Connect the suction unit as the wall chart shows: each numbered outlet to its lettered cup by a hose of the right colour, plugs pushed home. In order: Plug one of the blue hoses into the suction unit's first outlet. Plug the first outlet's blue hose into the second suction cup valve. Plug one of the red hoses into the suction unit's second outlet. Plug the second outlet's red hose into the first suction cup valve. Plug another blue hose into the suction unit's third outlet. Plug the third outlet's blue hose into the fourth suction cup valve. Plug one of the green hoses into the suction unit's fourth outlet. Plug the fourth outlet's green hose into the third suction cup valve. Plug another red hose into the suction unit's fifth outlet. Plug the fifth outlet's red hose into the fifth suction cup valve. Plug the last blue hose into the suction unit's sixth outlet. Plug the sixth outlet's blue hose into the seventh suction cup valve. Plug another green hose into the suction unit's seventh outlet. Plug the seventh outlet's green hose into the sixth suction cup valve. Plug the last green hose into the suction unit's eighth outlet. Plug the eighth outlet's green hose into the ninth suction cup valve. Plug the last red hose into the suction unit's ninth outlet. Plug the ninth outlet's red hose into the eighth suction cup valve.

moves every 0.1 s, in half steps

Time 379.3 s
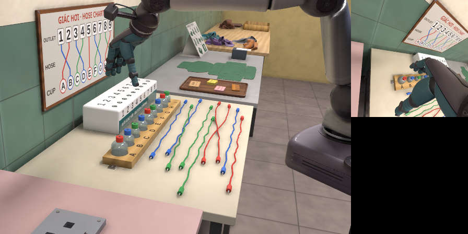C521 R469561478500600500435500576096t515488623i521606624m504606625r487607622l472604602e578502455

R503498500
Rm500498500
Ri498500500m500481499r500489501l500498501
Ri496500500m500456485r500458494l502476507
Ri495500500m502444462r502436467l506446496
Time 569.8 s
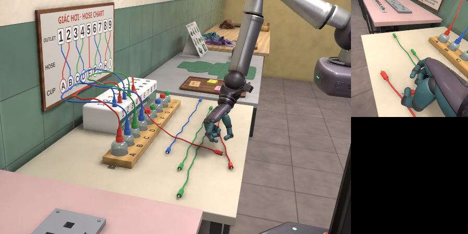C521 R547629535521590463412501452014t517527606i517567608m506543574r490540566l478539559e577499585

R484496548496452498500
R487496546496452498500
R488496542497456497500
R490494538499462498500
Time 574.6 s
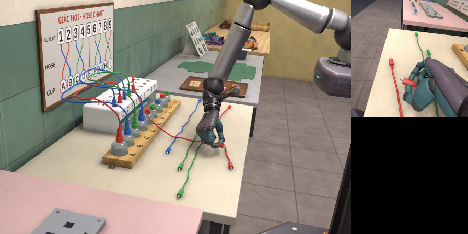C521 R546635538536589473442500419003t518534606i519557607m506545562r490543555l478542550e572509580

hold
hold
hold
hold
hold
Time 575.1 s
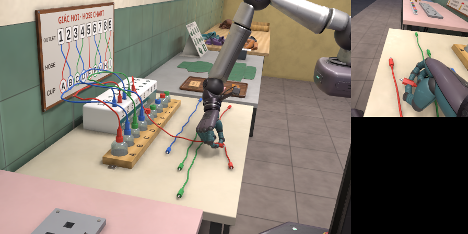C521 R546635538536589473442500419003t518534606i519557607m506545562r490543555l478542550e572509580

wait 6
R500472500501500502500t502509495
R499448498501500504500
R499428498502500506500
R498422494503500510500
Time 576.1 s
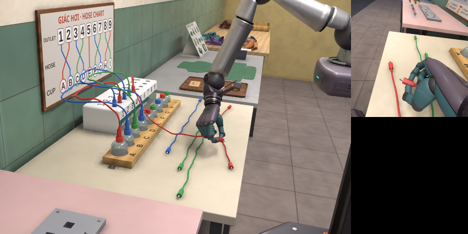C521 R545629538535590474442499419003t518534606i519557607m506545562r490543555l478542550e574503579

R479406476505500522500e539416490
R460388453509500535500e549404487
R441378434511500543500t502512493i502490495
R433378425515500548500t502510495i502492497
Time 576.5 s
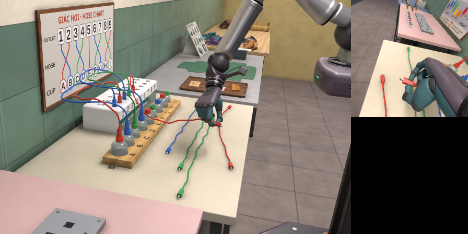C521 R539611531518596478442493419003t519534606i519557607m506545562r490543555l478542550e582487576

R430386434519498550500
R430394452520498551500i501493497
R430408486522496550500i500492496
R433422520525494550500t502511494i501491495
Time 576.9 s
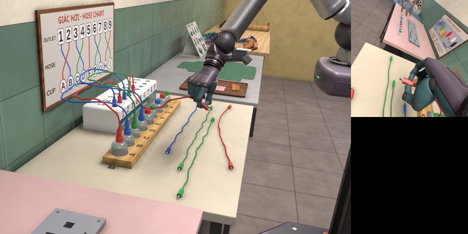C521 R525593522489599490447486417003t519534606i519557607m506545562r490543555l478542550e591475572

R436440560525494550500t502513493i502489494
R441454588526492549500t501510495i501493497
R444470616525492547500t501512494i501491496
R447482632526490546500t501510495i501493497
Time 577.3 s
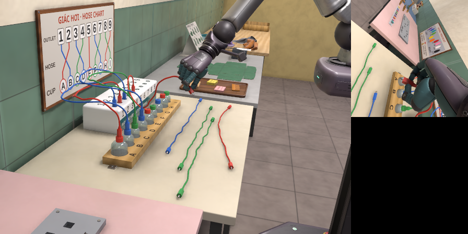C521 R514584533464593502454484413003t520534606i519557607m506545562r490543555l478542550e595471578

R448494645526490546500
R449502649529490546500
R449514649529490546500
R448528642528492548500
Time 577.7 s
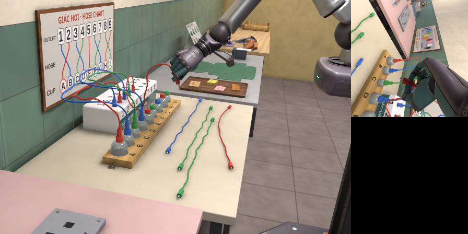C521 R502583561437577514464488408003t520534606i519557607m506545562r490543555l478542550e594474584

R448554629528492548500
R445578611526492549500
R447602582526492546500t501512493i502491495
R447612558522494541500t501514492i502489494
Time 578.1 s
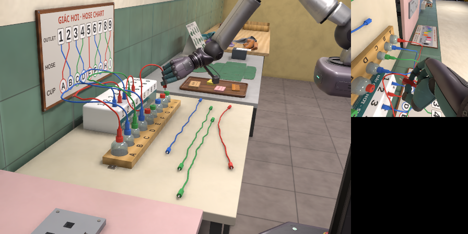C521 R491594582418553521471493404003t519534606i519557607m506545562r490543555l478542550e584490591

R449602539517496533500t502516491i503487493
R448582526511498525500t502518490i503486492
R455554518509498516500t502519488i503484490
R464532510t502520487i504483489
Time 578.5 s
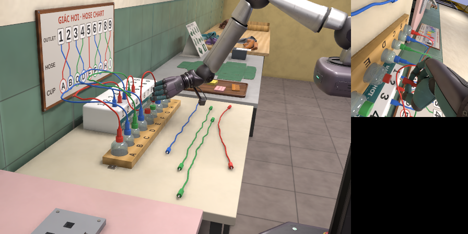C521 R482609588410537523474497404002t519534606i519557607m506545562r490543555l478542550e575510594

R478514505t502521487i504482489
R491504502500500503500t502517490i503485492
Rt501513494i502489495m500501499r499501499
Rt501510495i501491496
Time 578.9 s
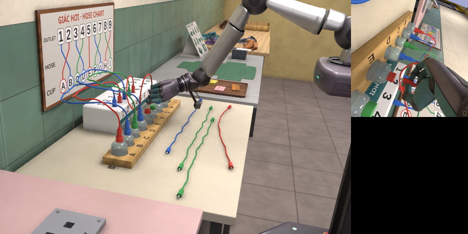C521 R479611588409535523474497403002t519534606i519557607m506545562r490543555l478542550e574514594

Rr499500500
Ri502491496m500500501
Rt500510495
hold
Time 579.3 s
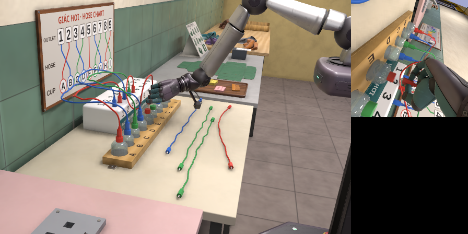C521 R479611588409535523474497403003t519534607i519557607m506546562r489543555l478542550e574514594

R498500501502500499500
R496504501505500496500
R494506502505498496500
R494506502505498496500
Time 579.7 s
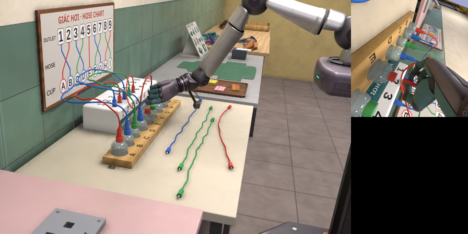C521 R478612589410536524474499403003t518534607i519557607m506546562r489543555l478542550e574514594

R496506501
R498508501503500497500
R500508500
R503506500
